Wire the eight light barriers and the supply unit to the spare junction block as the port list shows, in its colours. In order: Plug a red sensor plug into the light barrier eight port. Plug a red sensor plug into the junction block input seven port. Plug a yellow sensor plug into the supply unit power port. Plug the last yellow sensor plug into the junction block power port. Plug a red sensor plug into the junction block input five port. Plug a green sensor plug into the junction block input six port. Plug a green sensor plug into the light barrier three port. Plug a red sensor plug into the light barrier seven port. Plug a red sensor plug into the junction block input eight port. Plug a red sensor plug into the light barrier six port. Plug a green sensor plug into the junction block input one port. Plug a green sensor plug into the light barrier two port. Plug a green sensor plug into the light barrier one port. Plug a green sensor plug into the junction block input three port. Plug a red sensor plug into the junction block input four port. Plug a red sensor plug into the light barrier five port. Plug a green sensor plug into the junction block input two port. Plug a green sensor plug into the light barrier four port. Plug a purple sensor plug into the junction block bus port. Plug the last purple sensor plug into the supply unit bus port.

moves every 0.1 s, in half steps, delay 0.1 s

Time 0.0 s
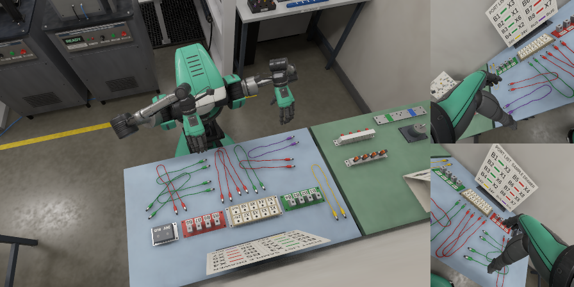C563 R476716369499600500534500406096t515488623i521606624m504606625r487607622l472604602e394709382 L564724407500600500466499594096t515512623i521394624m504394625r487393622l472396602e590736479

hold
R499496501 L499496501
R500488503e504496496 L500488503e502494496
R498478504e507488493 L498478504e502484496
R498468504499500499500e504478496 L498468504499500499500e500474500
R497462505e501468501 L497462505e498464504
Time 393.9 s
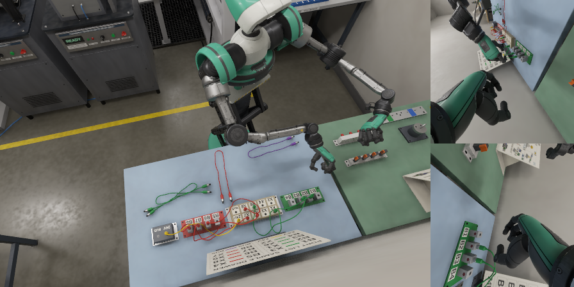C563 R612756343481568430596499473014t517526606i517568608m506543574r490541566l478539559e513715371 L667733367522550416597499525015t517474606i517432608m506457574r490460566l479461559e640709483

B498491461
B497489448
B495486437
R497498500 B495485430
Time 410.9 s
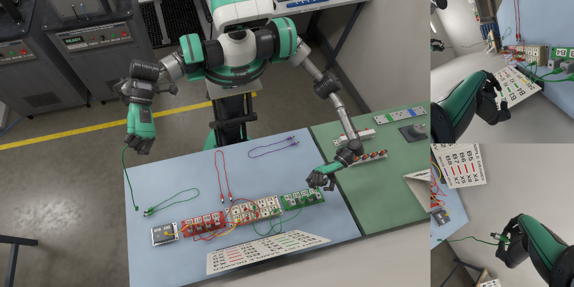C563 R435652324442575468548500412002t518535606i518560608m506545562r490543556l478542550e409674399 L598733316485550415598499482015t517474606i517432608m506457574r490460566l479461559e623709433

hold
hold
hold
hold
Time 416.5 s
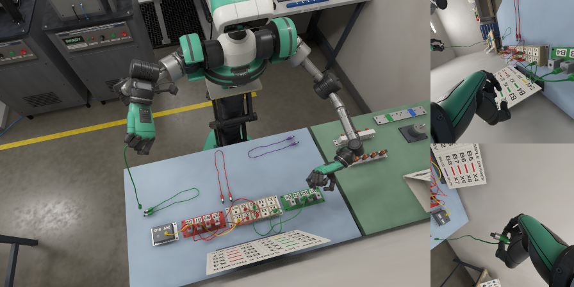C563 R435652324442575468548500412002t518535606i518560608m506545562r490543556l478542550e409674399 L598733316485550415598499482015t517474606i517432608m506457574r490460566l479461559e623709433

hold
hold
hold
hold
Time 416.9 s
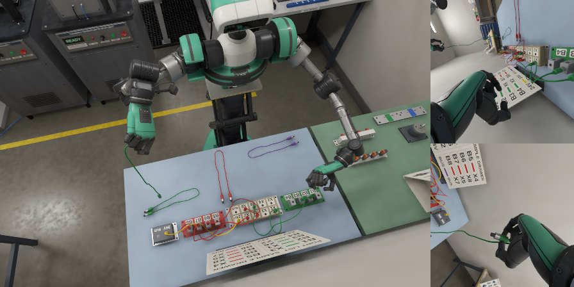C563 R435652324442575468548500412002t518535606i518560608m506545562r490543556l478542550e409674399 L598733316485550415598499482015t517474606i517432608m506457574r490460566l479461559e623709433

hold
hold
hold
hold
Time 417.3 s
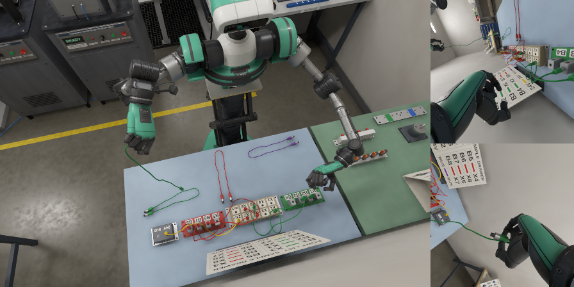C563 R435652324442575468548500412002t518535606i518560608m506545562r490543556l478542550e409674399 L598733316485550415598499482015t517474606i517432608m506457574r490460566l479461559e623709433

hold
hold
hold
hold
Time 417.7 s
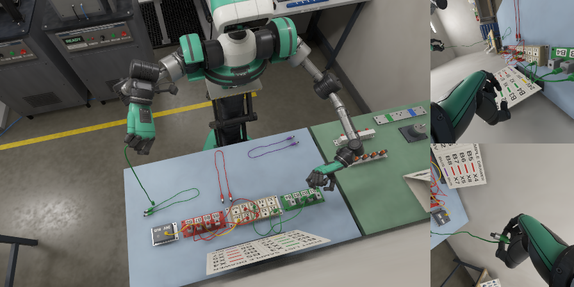C563 R435652324442575468548500412002t518535606i518560608m506545562r490543556l478542550e409674399 L598733316485550415598499482015t517474606i517432608m506457574r490460566l479461559e623709433

hold
hold
Rt500505499i501494497
hold
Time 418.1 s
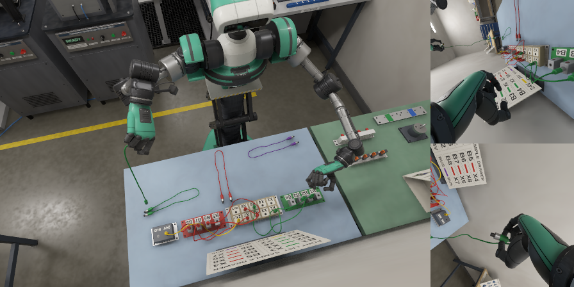C563 R435652324442575468548500412002t518535606i518560608m506545562r490543556l478542550e409674399 L598733316485550415598499482015t517474606i517432608m506457574r490460566l479461559e623709433

hold
hold
hold
hold
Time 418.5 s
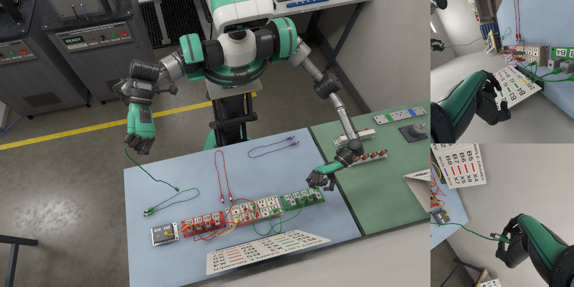C563 R435652324442575468548500412003t518534607i518559607m506545562r490543556l478542550e409674399 L598733316485550415598499482015t517474606i517432608m506457574r490460566l479461559e623709433

hold
hold
Rt501506497i501495497
hold
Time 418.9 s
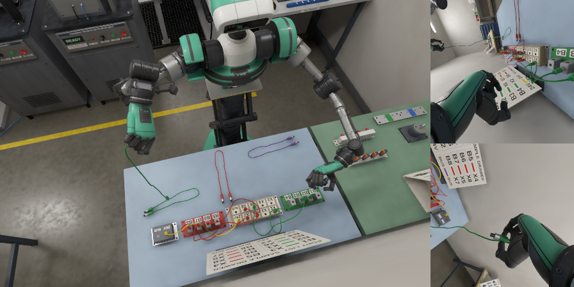C563 R435652324442575468548500412003t518534607i518559607m506545562r490543556l478542550e409674399 L598733316485550415598499482015t517474606i517432608m506457574r490460566l479461559e623709433

hold
hold
hold
hold
